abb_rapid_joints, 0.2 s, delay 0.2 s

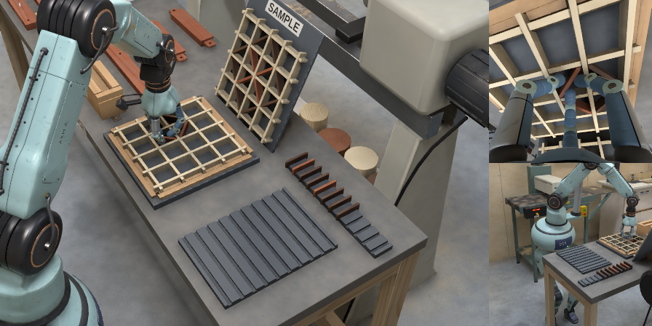R joints -36 29 101 -8 44 -3, 385 289 44, -2 -1 -100, 72 69 -2, 17, tips 0 -18 146, 14 7 144, -13 7 145. Torso joints 244. Base. Camera -65 -781 1092, 38 59 -71, 84 -55 -1
MoveAbsJ [-35.6,29.0,101.1,-7.7,44.0,-3.1], vmax, fine, tool0;
g_MoveTo 16.6;
Set_thumb [0.0,-18.2,146.4];
Set_index [14.0,7.1,144.2];
Set_middle [-13.1,7.2,144.6];
Set_torso [243.9];
Set_base [0.0,0.0,0.0];

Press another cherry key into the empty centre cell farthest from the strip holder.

MoveAbsJ [-34.3,27.0,100.8,-7.3,46.2,-6.4], vmax, fine, tool0;
g_MoveTo 35.7;
Set_thumb [0.0,-18.2,146.7];
Set_index [25.1,14.5,149.5];
Set_middle [-25.1,13.9,149.4];
Set_base [-0.1,-0.1,0.0];
